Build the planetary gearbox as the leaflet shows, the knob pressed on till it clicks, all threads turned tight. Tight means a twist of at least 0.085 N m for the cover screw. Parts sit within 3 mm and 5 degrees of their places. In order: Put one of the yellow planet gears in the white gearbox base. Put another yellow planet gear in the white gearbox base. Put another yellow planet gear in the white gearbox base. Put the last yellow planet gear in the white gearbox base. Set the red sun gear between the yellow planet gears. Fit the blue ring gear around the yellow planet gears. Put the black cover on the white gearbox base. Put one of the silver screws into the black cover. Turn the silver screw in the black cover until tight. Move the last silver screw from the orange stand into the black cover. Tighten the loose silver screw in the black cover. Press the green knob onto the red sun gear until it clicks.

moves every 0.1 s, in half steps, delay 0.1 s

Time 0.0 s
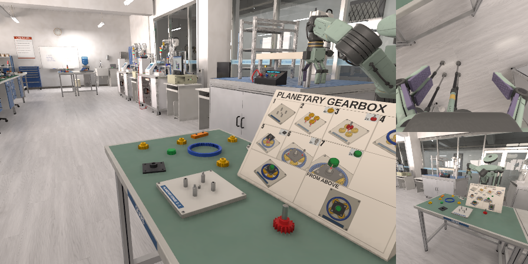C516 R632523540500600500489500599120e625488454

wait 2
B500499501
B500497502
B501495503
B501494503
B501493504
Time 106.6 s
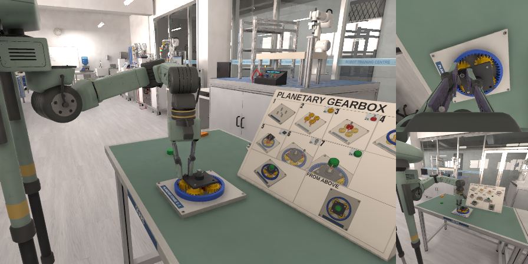C516 R493572413500600500596500529018e462510498

R495500495500382502500
R495500495500382502500
R497500493500382500500
R499500496500382500500
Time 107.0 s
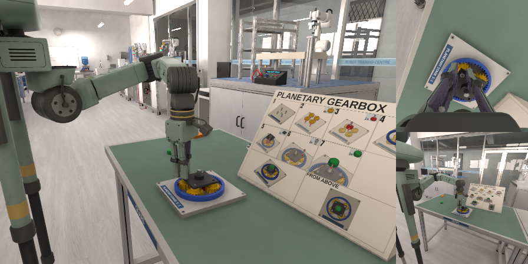C516 R492572412500600500540500592018e461504497

R501500496500384500500e503498497
R501498494500382500500e505504497
R502500492500384500500e505502497
R503500495500390500482e507508495
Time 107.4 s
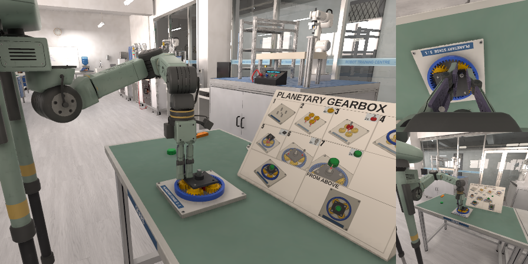C516 R492572411500600500457500590018e461501496

R503500497500432500500
R502500498500474500500
hold
hold
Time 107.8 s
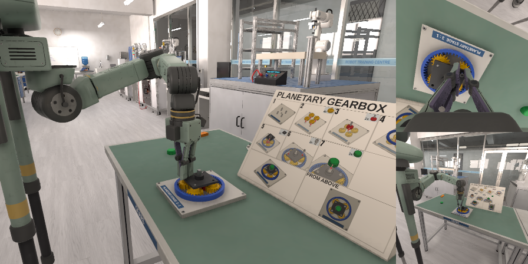C516 R492572410500600500424500565008e462501495

hold
hold
hold
R500500500500508500500
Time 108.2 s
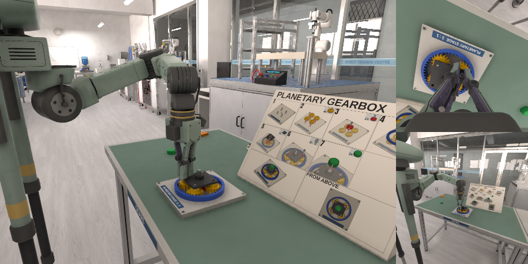C516 R492572410500600500424500565008e462501495

R500500502500548500500
R497500503500590500500
R499500506500614500500e504538511
R499500506500616500500
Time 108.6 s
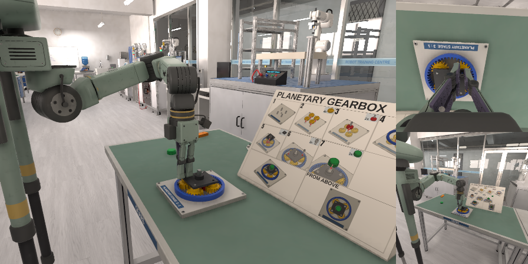C516 R492572411500600500460500592007e462504496

R501500506498614500500
R501500506498618500500
R503500505500618500500
R503500505500616500500
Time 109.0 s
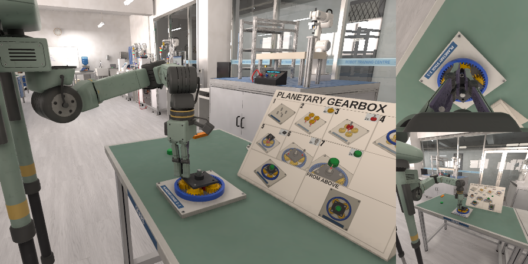C516 R492572412500600500543500590007e462511498

R505500503500614500500
R505500503498616500500
R506500501498616500500
R506500499500618500500e506528501
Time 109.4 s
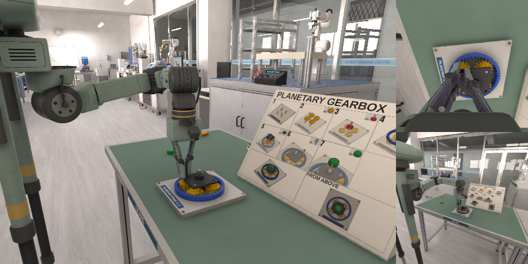C516 R493572413500600500596500527007e463516498

R506500499500614498500
R507500497500616500500
R505500497500618500500
R505500495498616500500
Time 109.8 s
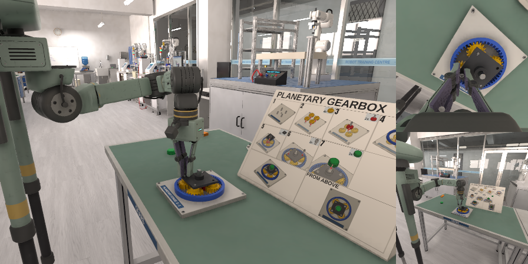C516 R494572413500600500584501445007e464521498

R503500495498614500500
R503500495500614500500e508522494
R501500494500616500500e503494497
R501500494500608500510e500478498
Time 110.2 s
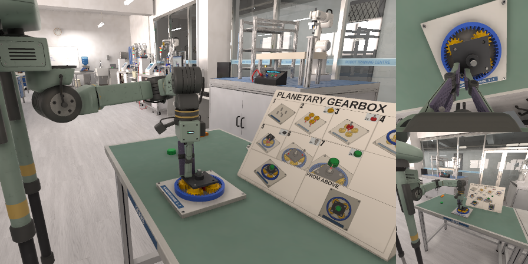C516 R495572412500600500513500401007e466525496

R501500496500568500500
R500500498
R498502500498504500500
R498500500
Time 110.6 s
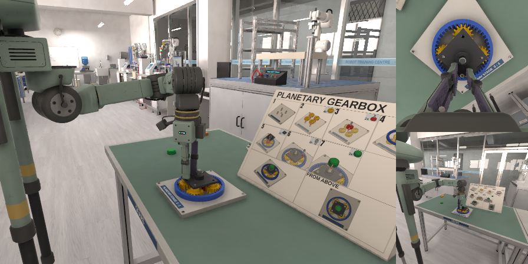C516 R495572411500600500473500404018e466522496

hold
hold
hold
R499500504502452500500
R501500506502404500500
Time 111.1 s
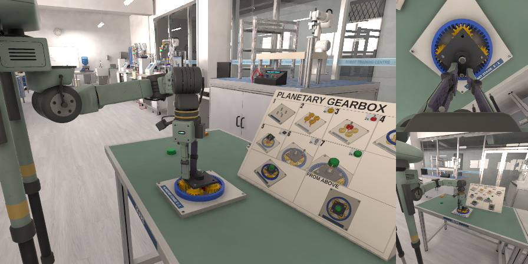C516 R495572411500600500476500403018e466523496

R499500506500384500500
R499500506500386500500
R497500505500384500500
R497500505500384500500
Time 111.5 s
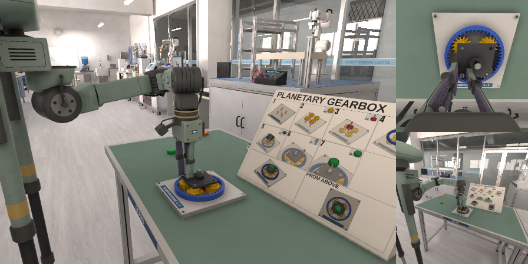C516 R494573412500600500556500417018e465518497

R495500505500384500500
R493500503500384500500
R494500501500382500500
R494500501500382500500
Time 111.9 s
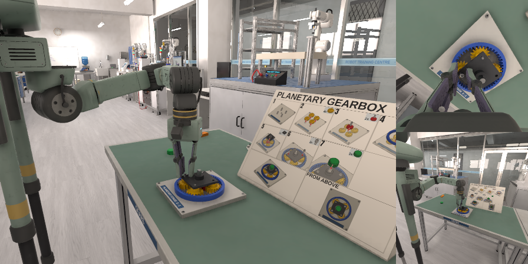C516 R493573413500600500599500488018e463513498

R494498499500384500500e494478501
R494498499500384500500
R495500495500384500500
R497500495500382500500
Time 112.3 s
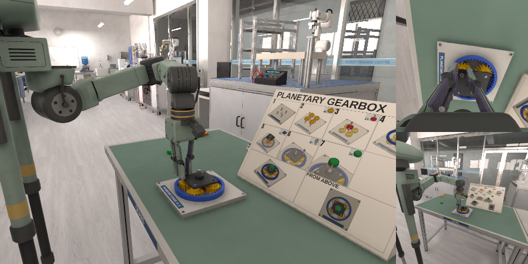C516 R492572413500600500574500567018e461507498

R497500493500384500500
R497500495500382500500
R499500494500384500500e505504497
R501500494498386500500
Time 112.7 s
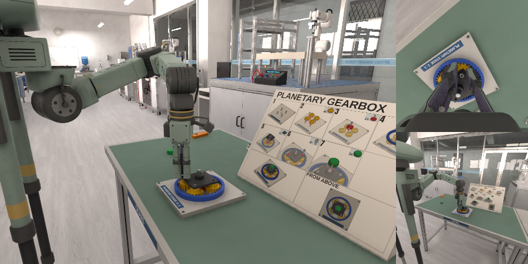C516 R491572412500600501499499600018e460499496

R505500495498384500500e501494494
R505500495500392500482e507508495
R503500497500432500500
R502500498500472500500
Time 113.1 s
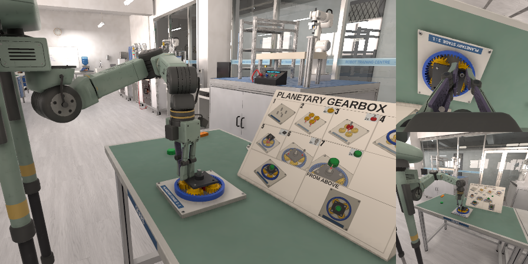C516 R492573410500600500428500569014e461501495

hold
hold
hold
hold
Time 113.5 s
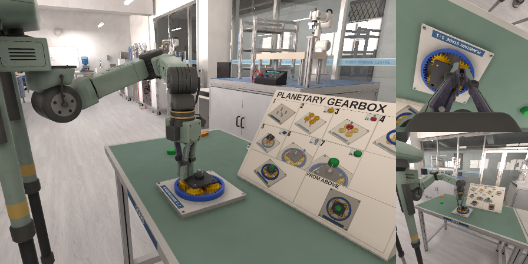C516 R492573411500600500424500565008e462501495

hold
R500500500500508500500
R500500502500548500500
R497500503500590500500
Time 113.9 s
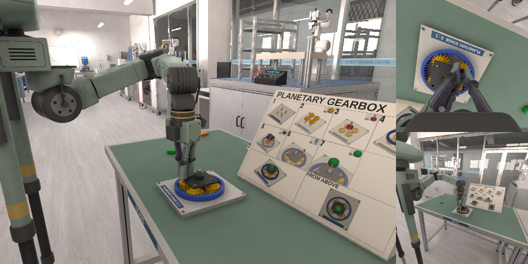C516 R492573411500600500428500570007e462502495

R497500505500612500500e504536511
R499500506500618500500
R501500506500616500500
R501500506500618500500
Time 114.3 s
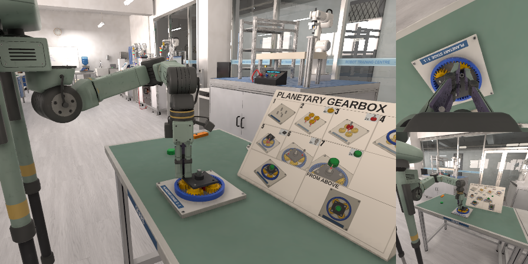C516 R492573412500600500501500600007e462508497

R503500505500614500500
R503500505500618500500
R505500505500618500500e503532507
R505500503500614500500
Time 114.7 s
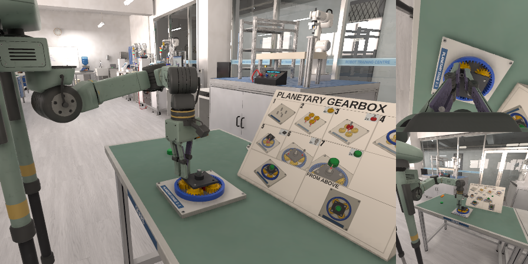C516 R492573413500600500577500564007e463514498

R505500503500614500500
R506500501500616500500
R506500499500618500500
R506500499500616500500
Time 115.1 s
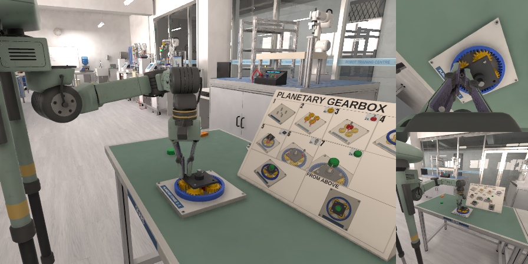C516 R493573413500600500599500485007e464519498

R507500497500616500500
R507500497498614500500e505524497
R505500495498618500500
R503500495498616498500
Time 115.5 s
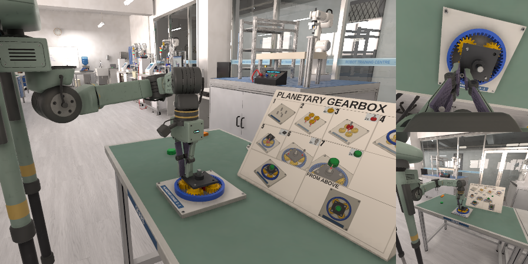C516 R494573412499600500554500416007e465523497

R503500495500616498500e505498495
R501500494500608498510e500478498
R501500496500568500500
hold
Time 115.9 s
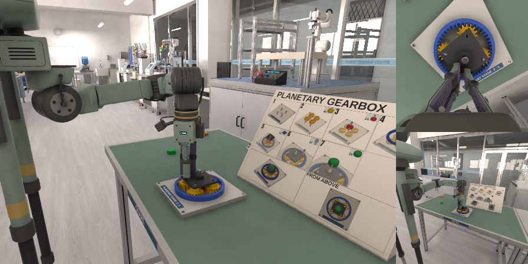C516 R495573411500600500477500403008e466523496

hold
hold
R500500500
hold
hold
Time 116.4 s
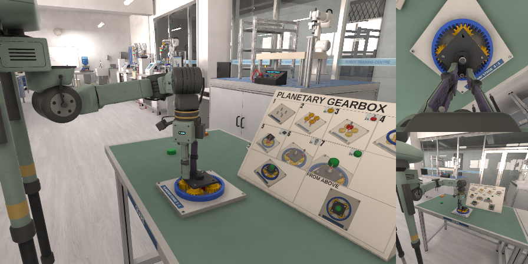C516 R495573411500600500473500404018e466522496

hold
R500500502500454500500
R499500506500406500500
R496500507500386500500
R496500507500384500500
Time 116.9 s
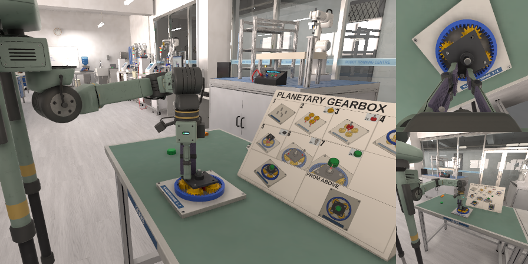C516 R495573412500600500505500400018e465521497

R497500505500384500500
R497500503500382500500
R495500503500384500500
R493500503500382500500
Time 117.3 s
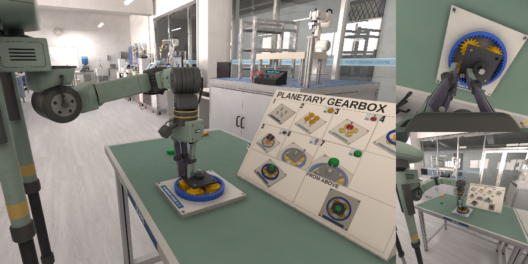C516 R494573413500600500579500438018e463516498

R494500501500382500500
R494498501500384500500
R494498499500386500500e494476501
R496500499500384500500
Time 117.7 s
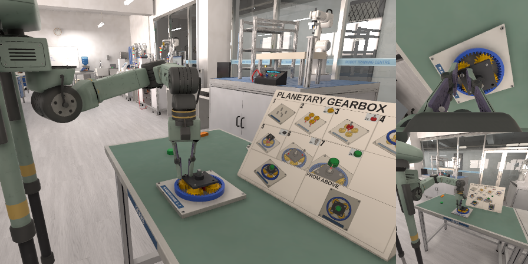C516 R493573413500600500598500519018e462510498

R497502497500384500500
R495500495500382500500
R495498493500382500500
R497500493500386500500
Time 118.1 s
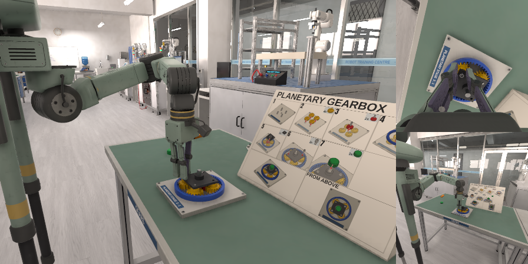C516 R492573412500600500550500587018e461503497

R501500494500386500500e503498497
R501500494498382500500e504508499
R503500495498382500500e503500495
R505500495500390500482e507510497
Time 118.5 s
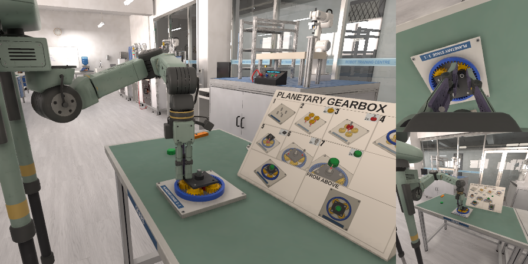C516 R492573411500600500469500595018e461501496

R503500497500428500500
hold
hold
hold
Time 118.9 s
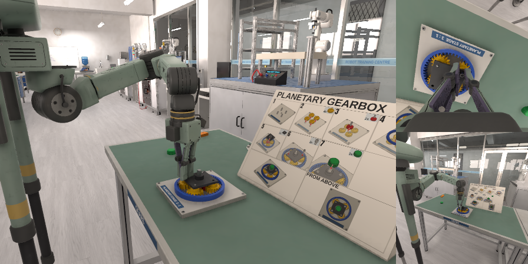C516 R492573410500600500425500566008e462502495

hold
hold
hold
R500500500500508500500
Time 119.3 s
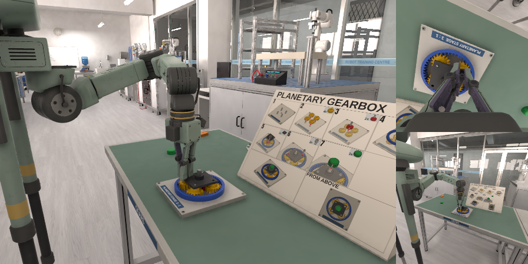C516 R492573410500600500425500566008e462502495

R500500502500548500500
R497500503500592500500
R497500505500618500500e504536509
R499500506500620500500
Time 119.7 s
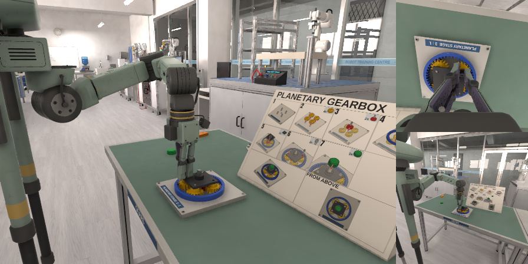C516 R492573411500600500452500588007e462504496

R501500506500618500500
R501500506500622500500
R503500505500620500500e505534505
R505500505500620500500
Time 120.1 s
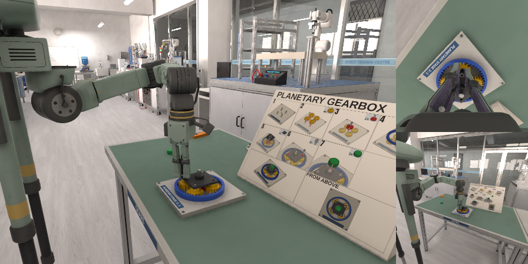C516 R492573412500600500537500593007e462511498

R505500503500620500500
R505500503500620500500
R506500501500618500500
R506500499500622500500
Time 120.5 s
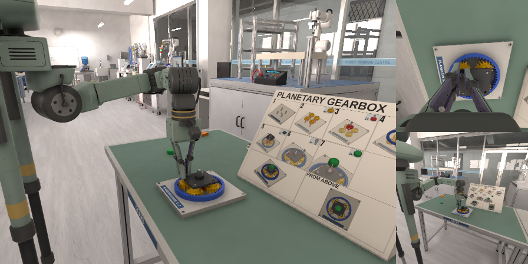C516 R493573413500600500595500531007e463517498

R506500499500622500500e507530497
R507500497500620500500
R505500497498620500500
R505500495498620500500
